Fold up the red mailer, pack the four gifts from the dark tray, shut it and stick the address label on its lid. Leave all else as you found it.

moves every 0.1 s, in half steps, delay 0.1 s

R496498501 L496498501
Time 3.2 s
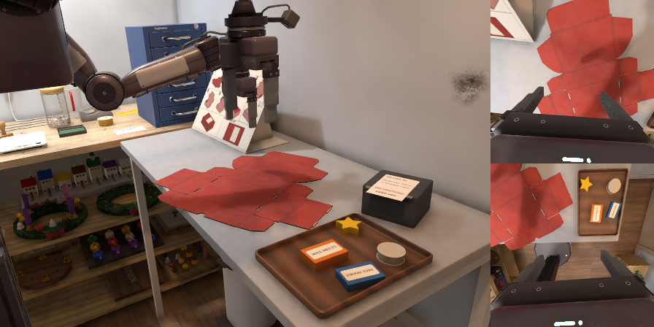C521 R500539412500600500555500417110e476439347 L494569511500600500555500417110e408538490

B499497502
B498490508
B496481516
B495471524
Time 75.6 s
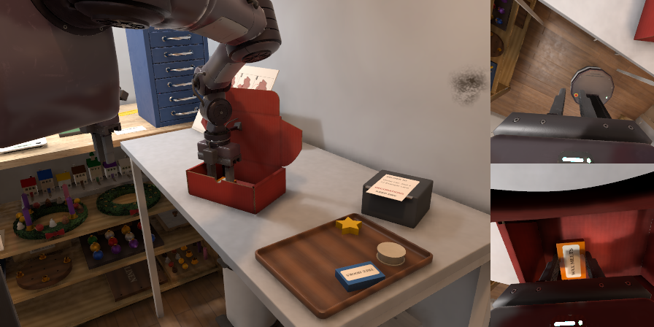C521 R479607481500600500581500441056e502504418 L407581476500600500581500441025e338487482

hold
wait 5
R503496495
hold
hold
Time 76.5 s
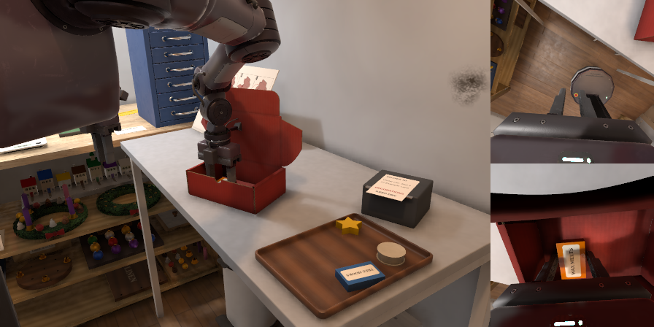C521 R480607481500600500581500441057e502504418 L407581476500600500581500441025e338487482

hold
R499470496
R499440496
R501416496
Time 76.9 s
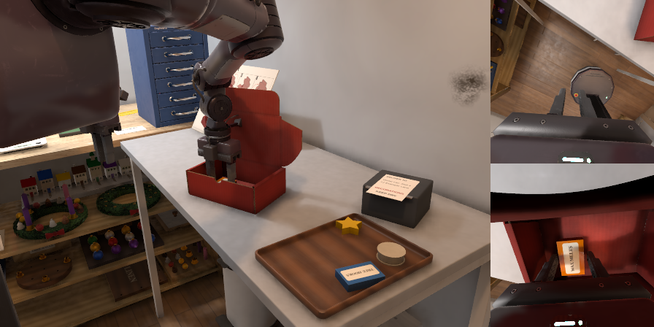C521 R480600481500600500581500441057e504500417 L407581476500600500581500441025e338487482

R505408489500498500529
R526424456502494502500e562454467
R551450418502488502500e590462437
R567474398504480501500e597476414
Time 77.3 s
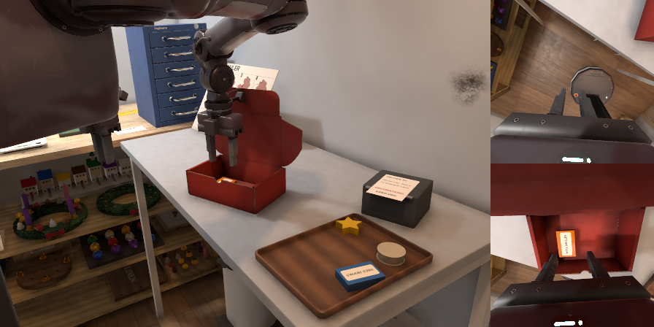C521 R485584472500600502584501445057e519491409 L407581476500600500581500441025e338487482

R570488391506474501500e590484403
R570496389506472501500e581486388
R568498390508470501500e568490382
R566502392508466501500e557490373
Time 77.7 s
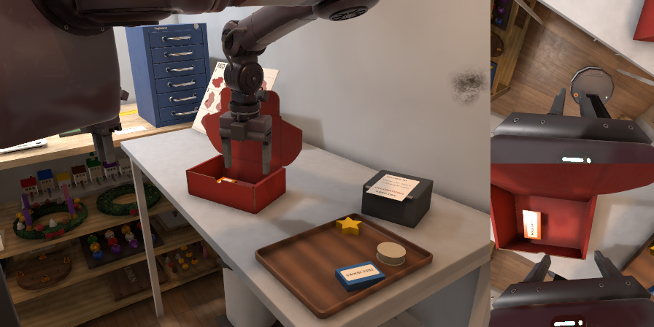C521 R501583448498600508593504464086e538487384 L407581476500600500581500441025e338487482

R566504392508466499500e544492367
R568504392510466499500e529492359
R568504392510466499500
R570508391510466497500
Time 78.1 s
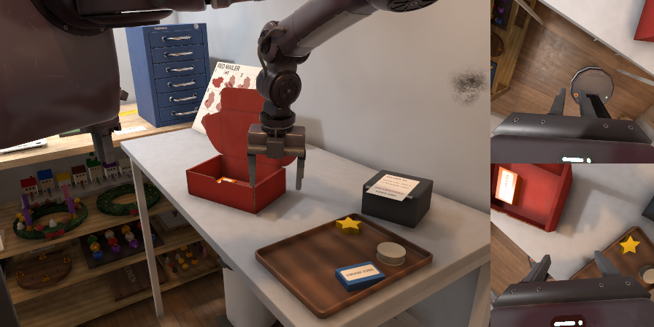C521 R516583425496599514599505490086e545485352 L407581476500600500581500441025e338487482

R568510392510466497500
R568510392510468497500
R568512392510472497500
R566516394507474495500
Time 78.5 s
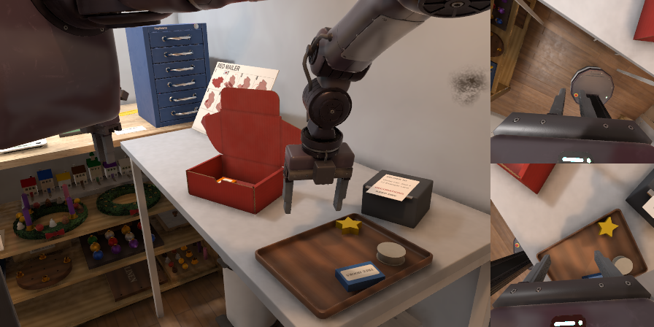C521 R531586402494598521599503515086e537487319 L407581476500600500581500441025e338487482

R563520398505476495500
R553526414504484497500
R540530436502492498500
R521520465
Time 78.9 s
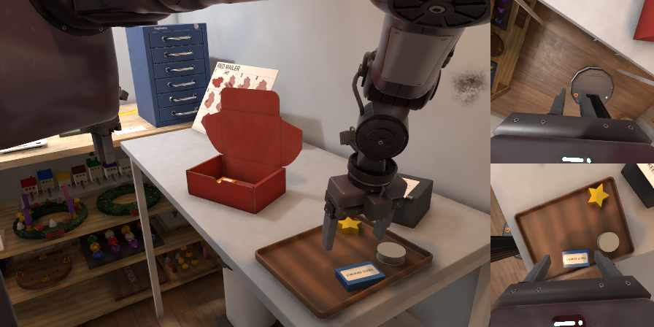C521 R543592383493597523596500527086e528487305 L407581476500600500581500441025e338487482

hold
hold
R496498501
hold
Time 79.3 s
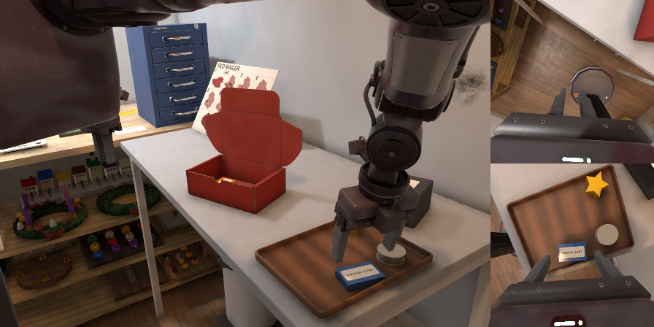C521 R544593382493597523596500527086e527487305 L407581476500600500581500441025e338487482

hold
R496500501
hold
R496498501
hold
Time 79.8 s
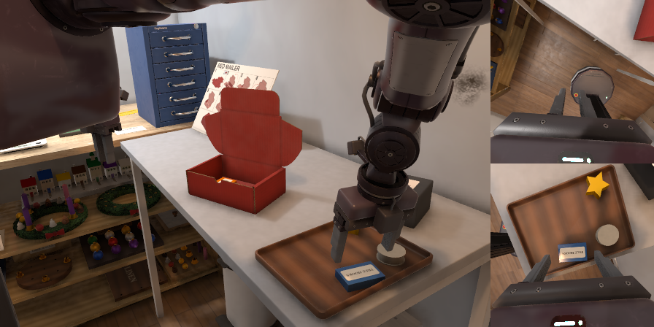C521 R544593382493597523596500527086e528487305 L407581476500600500581500441025e338487482

R498498500
hold
R498514498
R500540498502502500500
R500552500
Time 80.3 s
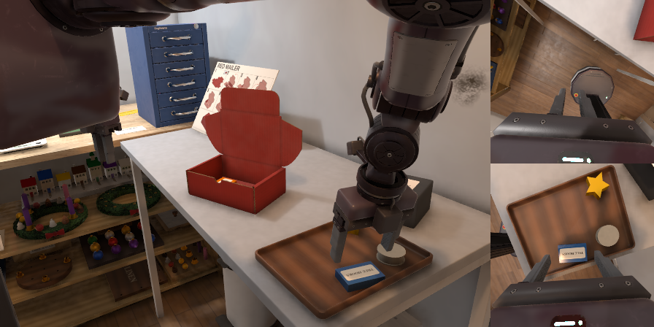C521 R544595382493597523596500527086e529488307 L407581476500600500581500441025e338487482

R498546500
R498534498
R498522498
R498510498
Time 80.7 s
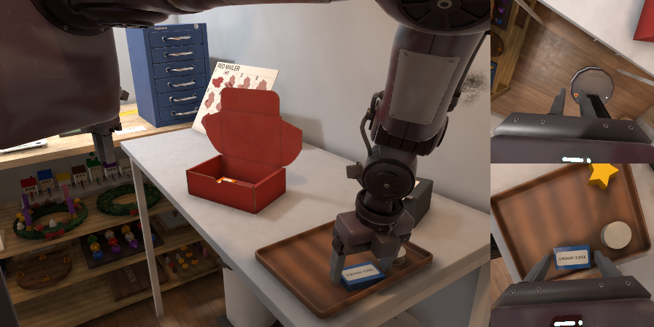C521 R544605382493597524596500526086e532488311 L407581476500600500581500441025e338487482

R498504498
R498500498
hold
R498498500500500500479
hold
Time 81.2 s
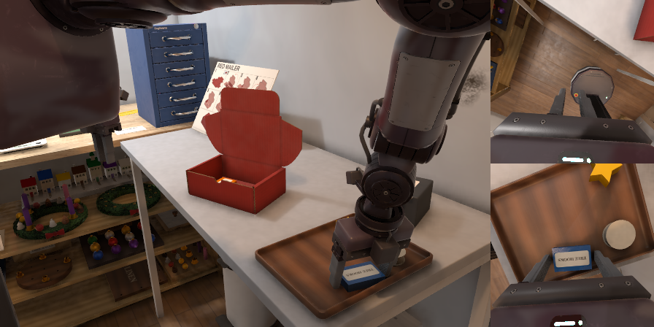C521 R544606382493597524596500526086e533489312 L407581476500600500581500441025e338487482

hold
R498498498
hold
hold
hold
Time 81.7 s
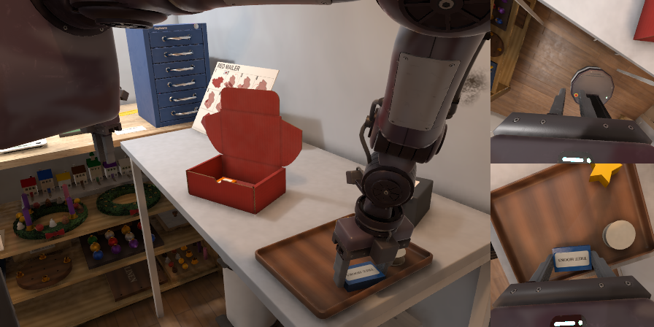C521 R544606382493597524596500526069e533489312 L407581476500600500581500441025e338487482

hold
R498498498500500500495
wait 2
R495464507
R487432522500498500500
R465432557498490500500
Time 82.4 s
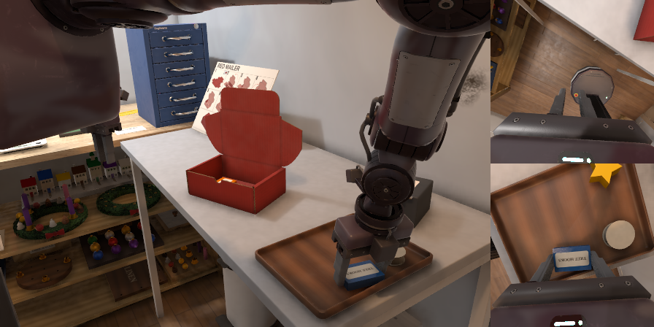C521 R544601383493597524596500526068e531488309 L407581476500600500581500441025e338487482

R446450592498482500500
R439464613498476498500
R437472618498472498500e553496610
R433474616500470500500e545490621
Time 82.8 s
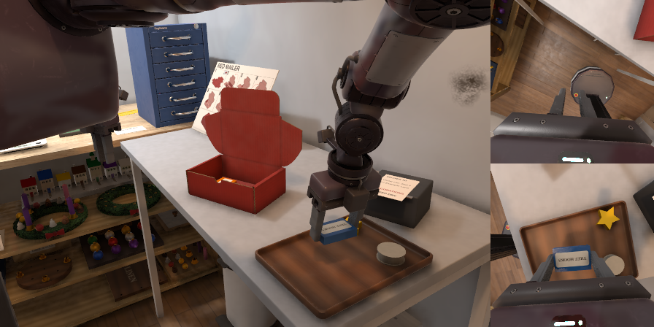C521 R532591404491597521591500540068e540488327 L407581476500600500581500441025e338487482

R435476614500468500500
R432480610500468500500
R433480614502468500500
R435484614502470502500
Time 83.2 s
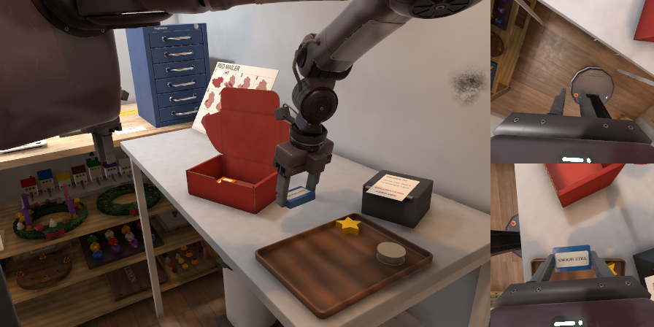C521 R518586429486597518579500561068e545487355 L407581476500600500581500441025e338487482

R435486616502470502500e482498636
R435490614502472500500e470496635
R437496612502476500500e457504625
R446508594502484502500e455514601
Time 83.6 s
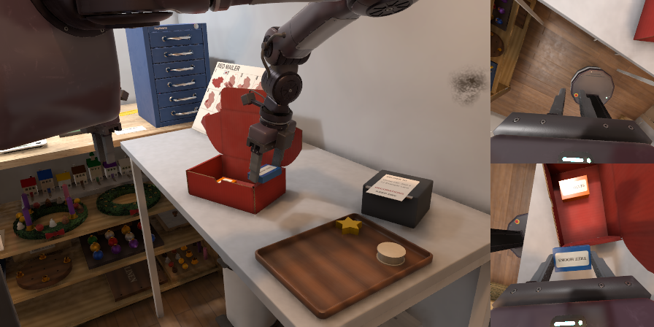C521 R505584452482597515565500576068e541487377 L407581476500600500581500441025e338487482

R459516570502492502500e458514578 Le505498503
R478512533e475512542
R495502507
hold
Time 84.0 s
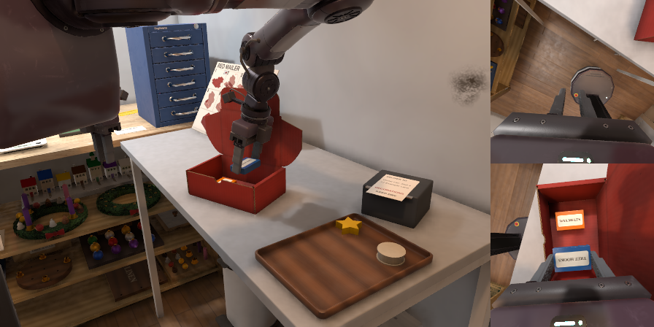C521 R496587469480597514559500581068e532489393 L407581477500600500581500441025e338487482

hold
hold
hold
hold
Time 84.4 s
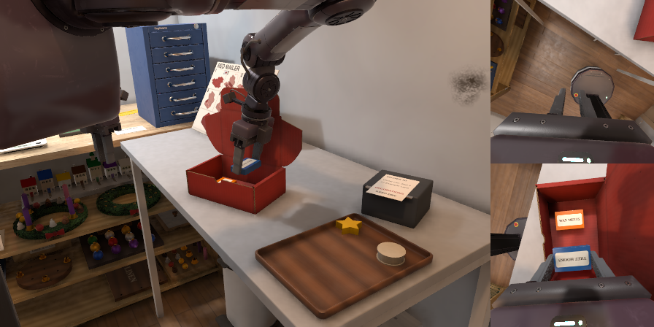C521 R496587468480597515559500581068e532489393 L407581476500600500581500441025e338487482

hold
R501498496
hold
hold
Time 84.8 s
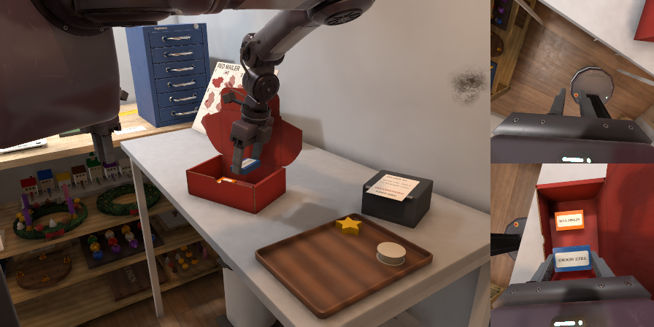C521 R496587468480597515559500581068e533489393 L407581476500600500581500441025e338487482

hold
R502532498
R502566498
R499574496
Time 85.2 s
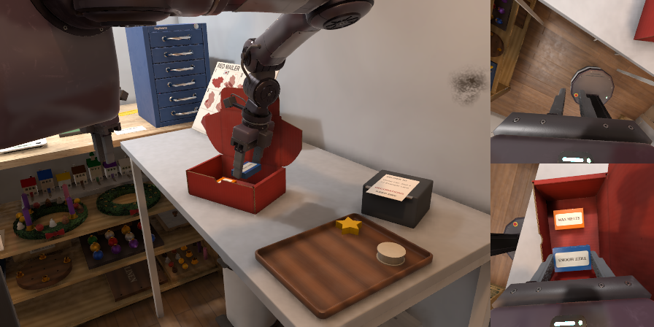C521 R496594468480597514559500581068e531493395 L407581476500600500581500441025e338487482

R500562498
R501548496
R501534496500500498510
R500516498
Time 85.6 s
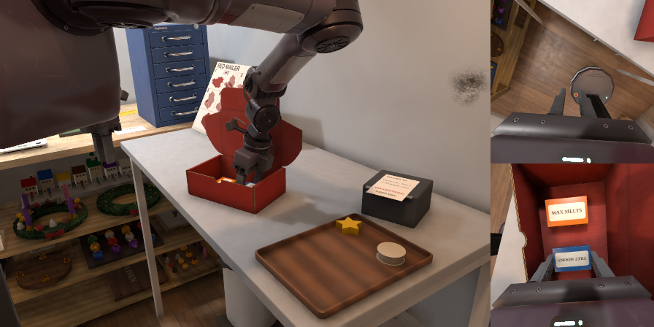C521 R497606468480597514559500581068e529500396 L407581476500600500581500441025e338487482

hold
hold
hold
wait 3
R501498494
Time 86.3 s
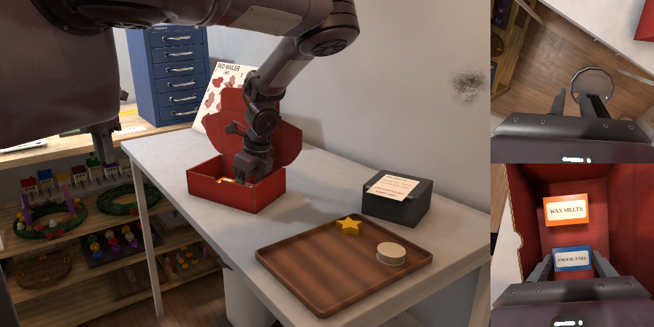C521 R497606469481597514559500581078e528500397 L407581476500600500581500441025e338487482

hold
hold
R500498498
hold
R500494498
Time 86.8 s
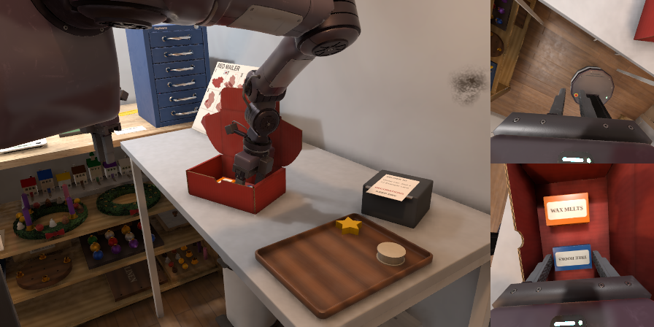C521 R497606468481597514559500581078e529500396 L407581476500600500581500441025e338487482

R500470498
R501442496e511466494
R501420496e514452488
R505412491500500500487e516454484
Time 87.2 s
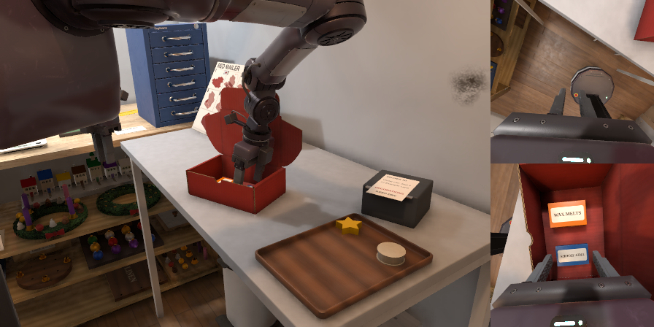C521 R497598468481597514559500581078e530496395 L407581476500600500581500441025e338487482

R528424466498502498500e524454468
R554446438495504497500
R574472421493504495500
R585494414491506491500
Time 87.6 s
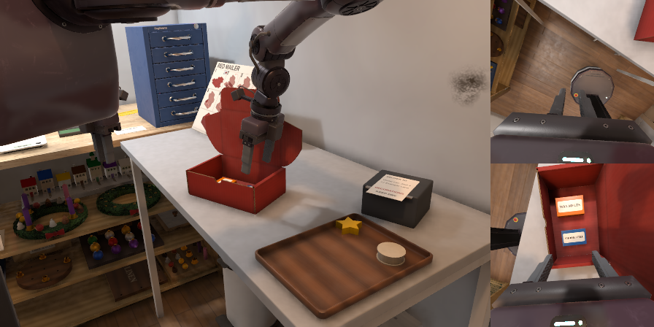C521 R507583457484598512561500579065e538485383 L407581476500600500581500441025e338486482

R589504415490508489500
R589508417490508489500
R590512419490508489500e513490448
R590514421490508489500e508490456
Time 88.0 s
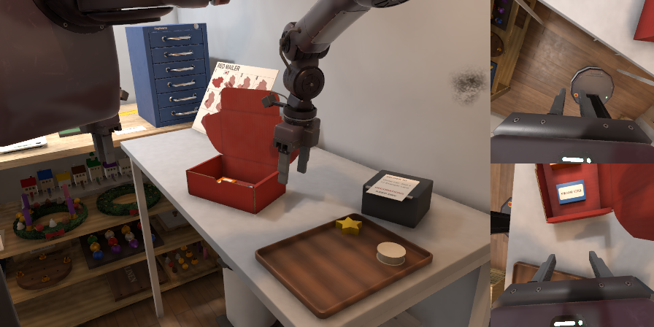C521 R525584441491599507565500576065e542484372 L407581476500600500581500441025e338486482

R591516425490508489500
R587522429493506491500
R571532442495504495500
R551536459497502496500
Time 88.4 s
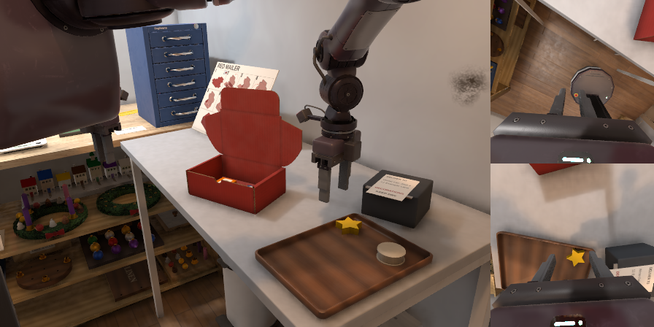C521 R546590424499600501569500572065e544484359 L407581476500600500581500441025e338487482

R526522480
R507506493
hold
hold
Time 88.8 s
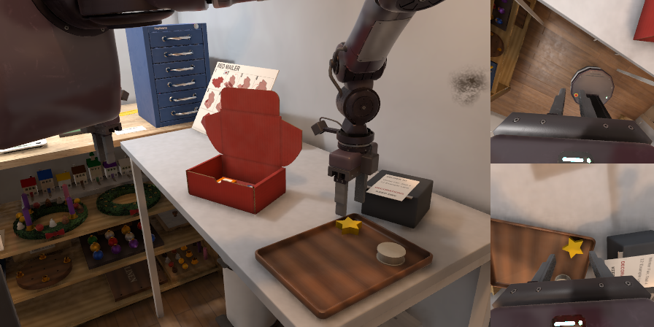C521 R550593422499600500570500572065e544485358 L407581476500600500581500441025e338487482

hold
hold
R498498500
R496498501
R496498501
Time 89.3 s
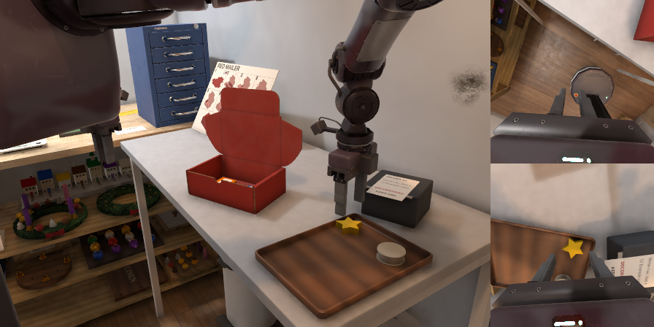C521 R550593422499600500570500572065e544485358 L407581476500600500581500441025e338487482

hold
hold
hold
R498526498500502500500
R498552500
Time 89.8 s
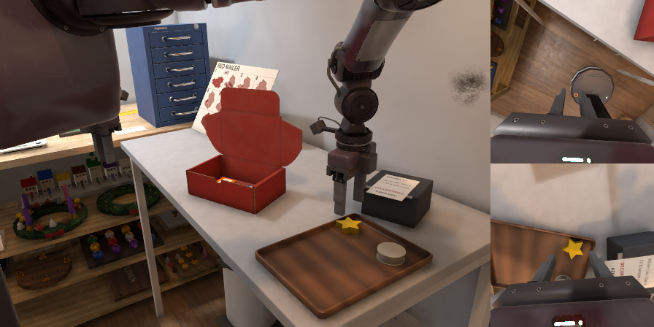C521 R550594423500600501570500572065e544486359 L407581476500600500581500441025e338487482

R498554500e496520529
R500542500
R500526498
R497516496
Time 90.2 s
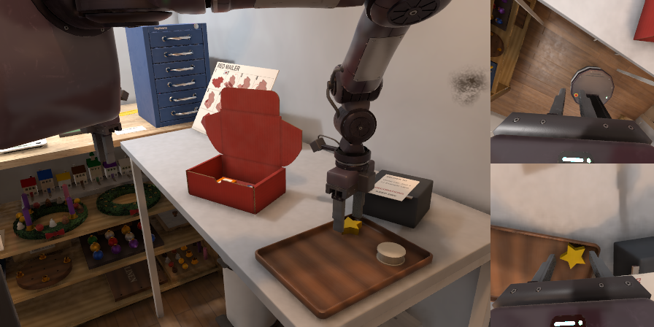C521 R550605423499600500570500571065e544490363 L407581476500600500581500441025e338487482

R498506498
hold
hold
R498500498500500500478
hold
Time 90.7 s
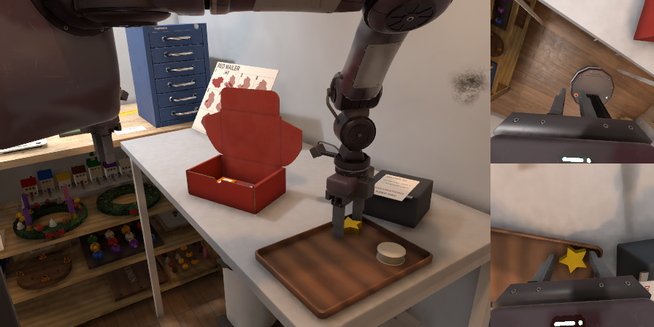C521 R549606423499600500570500571065e544491364 L407581476500600500581500441025e338487482

hold
hold
hold
hold
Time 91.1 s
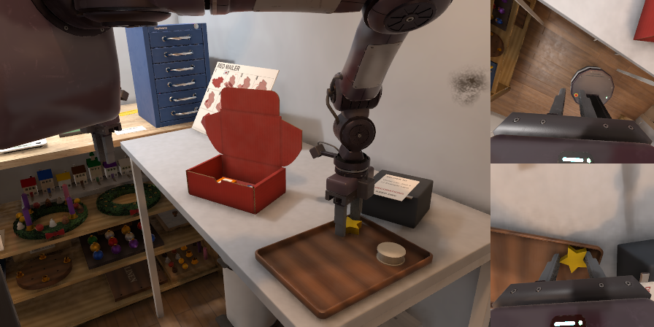C521 R549606423499600500570500571048e544491364 L407581476500600500581500441025e338487482

R500498498500500500494
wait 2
R494462501
R485426506500502498500
R451422523500510498500
R413436544500518500500e496480531
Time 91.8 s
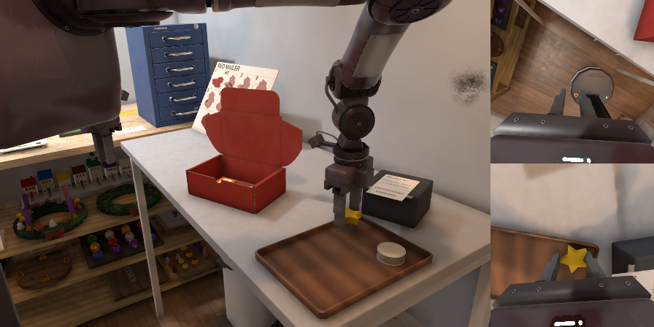C521 R547597424500600500571500570048e544486361 L407581476500600500581500441025e338487482

R395450559500526500500e492486556
R390462566498530500500e486496575
R392470569498532502500e481504583
R393474571500534502500e472506587
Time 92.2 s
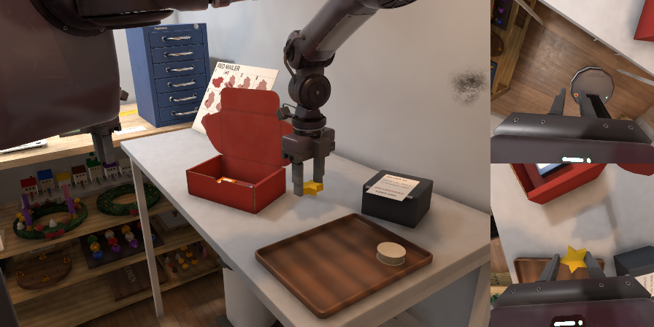C521 R524586437500600500584500554048e541485375 L407581476500600500581500441025e338487482

R397476573500536500500e462508594
R397480575500536500500e453506599
R400482580502534502500e439492601 Le505500503
R401486584502532502500e425482601 Le505502503
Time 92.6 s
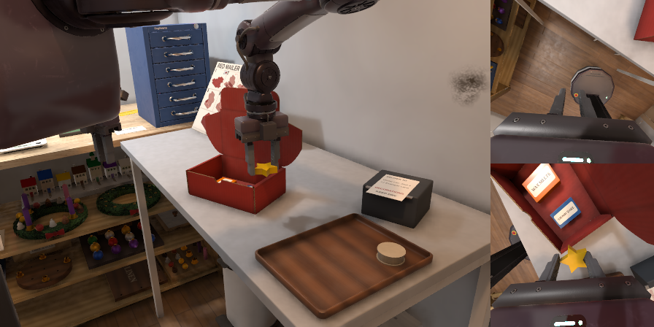C521 R501582454500600500595500530048e531485396 L407581476500600500581500441025e338487482

R407494588500530500500e413488599
R415506584500526500500e409508587
R433522572502518500500
R456538548502508500500
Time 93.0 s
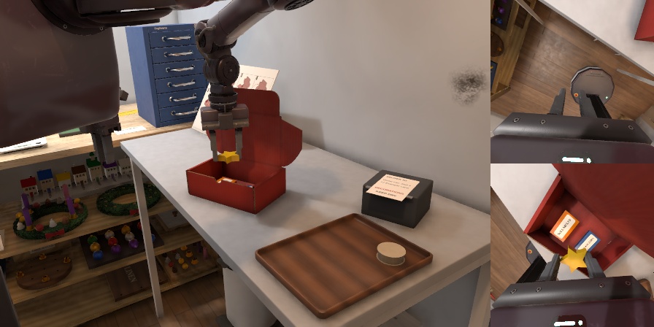C521 R481582474500600500600500509048e512485415 L407581476500600500581500441025e338487482

R479528523
hold
hold
hold
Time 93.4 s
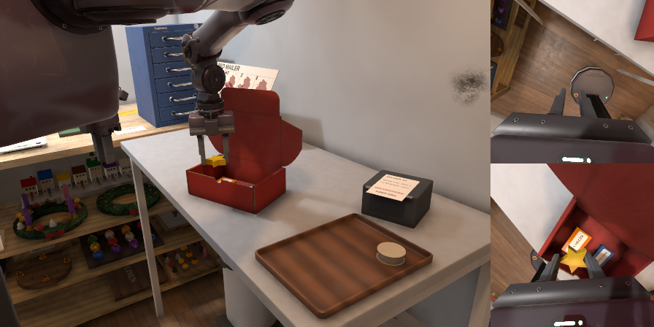C521 R477587479500600500600500507048e507488417 L407581476500600500581500441025e338487482

hold
R500500498500502500500
R500514498
R501538496
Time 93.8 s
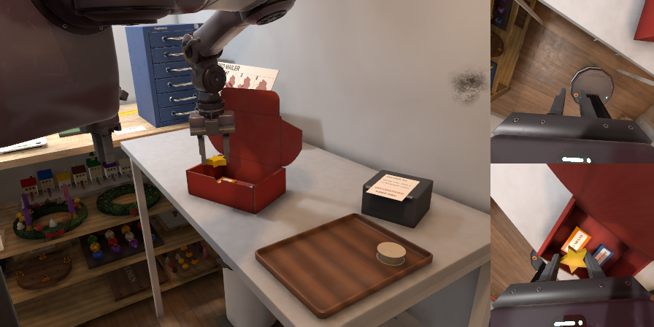C521 R477587479500600500600500506048e507489418 L407581476500600500581500441025e338487482

R501552496
R502550498
R501540496
R499530496
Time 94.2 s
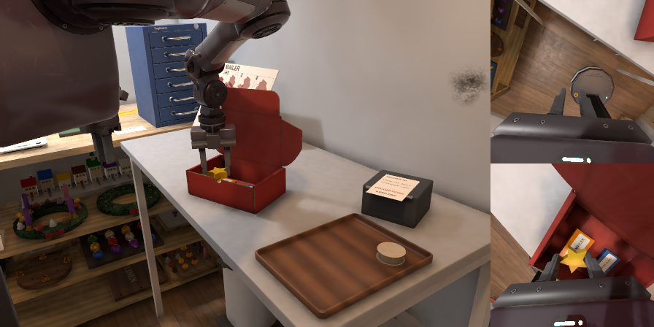C521 R477598479500600500600500506048e504496418 L407581476500600500581500441025e338487482

R499518496500500500510
hold
hold
R502498498
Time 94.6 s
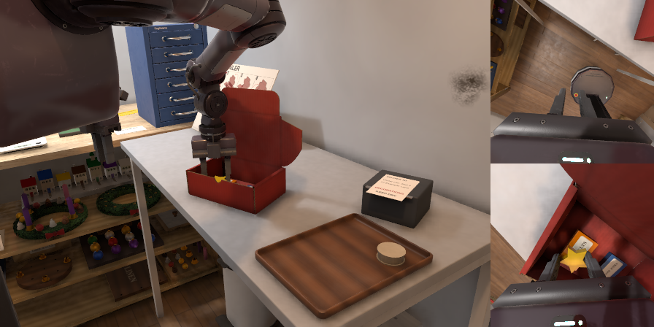C521 R477602479500600500600500506058e504498418 L407581476500600500581500441025e338487482

hold
hold
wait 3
R501498494
hold
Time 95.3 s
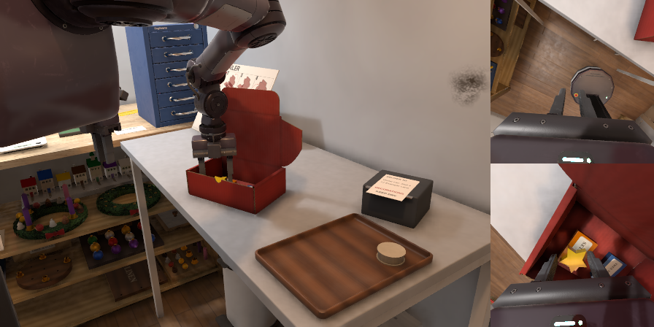C521 R477602479500600500600500506058e504498418 L407581476500600500581500441025e338487482

hold
hold
R501446496
R507400491502500500508e531438492
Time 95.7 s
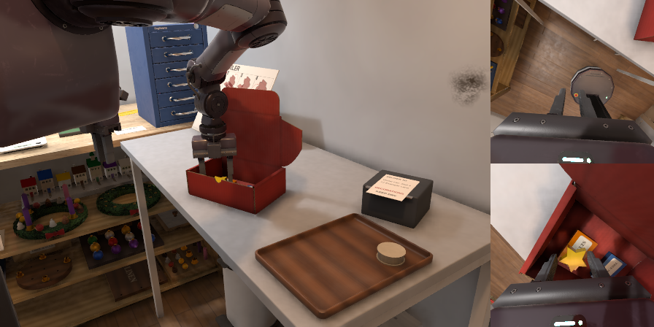C521 R477597478500600500600500506058e505495418 L407581476500600500581500441025e338487482

R537410463502506500500
R567446430498514500500
R587474413498524500500
R592488409500530500500e584490418
